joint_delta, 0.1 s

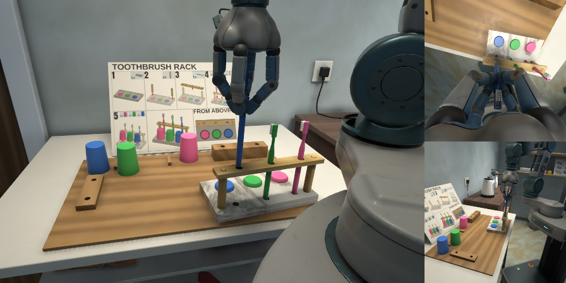R joints 66 -78 -20 132 0 68 169, 348 -104 1015, 1 0 -100, -92 -39 -1, 5, tips 0 -8 158, 12 0 157, 0 15 157, -11 0 158. Torso joints 577. Base. Camera 87 300 1147, 58 -71 -40, -77 -64 3

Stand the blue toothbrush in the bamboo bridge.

R499500506517500474494495t500514492i484500491m500481489r519500489 B500500500
